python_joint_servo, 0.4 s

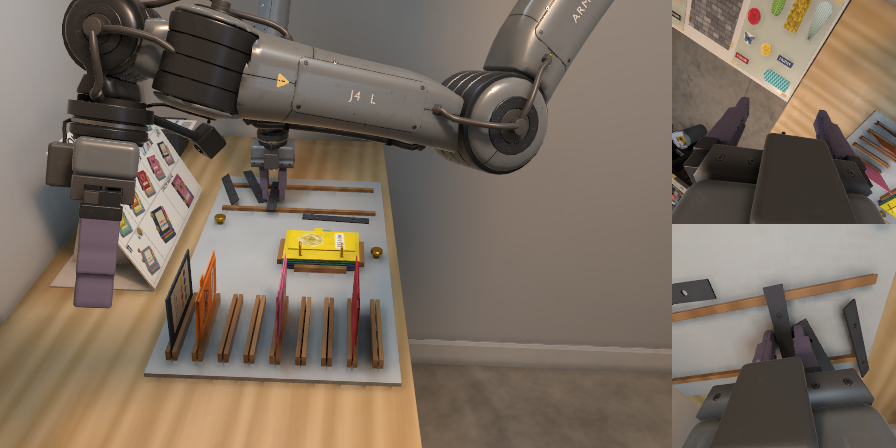R joints 39 64 -116 84 -15 -14 41, 195 -468 849, 0 0 -100, 90 -44 0, 29. L joints 33 9 -11 79 -28 -99 24, 635 266 1177, 25 28 -93, -12 -94 -31, 94. Torso joints 786. Base. Camera 657 779 1496, -39 -78 -48, -90 43 4
right.servo_j([0.676, 1.122, -2.022, 1.462, -0.270, -0.239, 0.724])
right.gripper.move(0.029)
left.servo_j([0.576, 0.155, -0.190, 1.386, -0.483, -1.727, 0.418])
left.gripper.move(0.094)
torso.move(0.786)
base.move(0.000, 0.000, 0.000)

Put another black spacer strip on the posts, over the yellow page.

right.servo_j([0.676, 1.123, -2.021, 1.463, -0.270, -0.238, 0.723])
right.gripper.move(0.000)
